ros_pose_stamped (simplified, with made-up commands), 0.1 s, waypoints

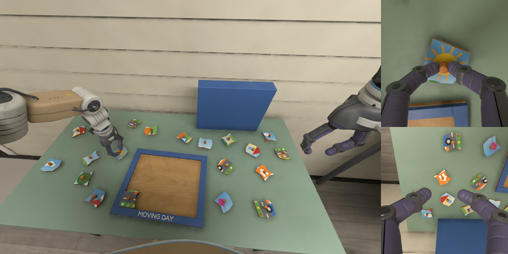R 320 -290 326, 0 0 -100, 0 100 0, 33, tips 0 -25 146, 0 25 146. L 459 378 25, 0 0 -100, 99 -13 1, 8, tips 0 12 146, 0 -13 146. Base. Head 5 48. Camera 100 6 633, 66 5 -75, 8 -100 0
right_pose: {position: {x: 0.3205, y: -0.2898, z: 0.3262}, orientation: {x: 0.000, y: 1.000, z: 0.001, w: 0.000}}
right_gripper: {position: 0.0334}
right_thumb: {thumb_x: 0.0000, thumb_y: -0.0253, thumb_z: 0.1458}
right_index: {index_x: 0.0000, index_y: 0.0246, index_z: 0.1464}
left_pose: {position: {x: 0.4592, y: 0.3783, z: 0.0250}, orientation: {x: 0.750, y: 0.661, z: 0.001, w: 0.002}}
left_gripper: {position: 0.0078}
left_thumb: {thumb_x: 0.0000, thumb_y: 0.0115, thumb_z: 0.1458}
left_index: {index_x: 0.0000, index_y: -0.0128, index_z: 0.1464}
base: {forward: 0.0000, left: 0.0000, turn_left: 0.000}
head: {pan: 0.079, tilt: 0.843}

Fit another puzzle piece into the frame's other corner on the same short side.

right_pose: {position: {x: 0.3201, y: -0.2902, z: 0.3263}, orientation: {x: 0.000, y: 1.000, z: 0.002, w: -0.006}}
right_gripper: {position: 0.0341}
right_thumb: {thumb_x: 0.0000, thumb_y: -0.0254, thumb_z: 0.1459}
right_index: {index_x: 0.0000, index_y: 0.0255, index_z: 0.1467}
left_pose: {position: {x: 0.4597, y: 0.3784, z: 0.0314}, orientation: {x: 0.754, y: 0.657, z: -0.001, w: 0.000}}
left_gripper: {position: 0.0000}
left_thumb: {thumb_x: 0.0000, thumb_y: 0.0070, thumb_z: 0.1442}
left_index: {index_x: 0.0000, index_y: -0.0059, index_z: 0.1444}
base: {forward: 0.0004, left: -0.0002, turn_left: 0.000}
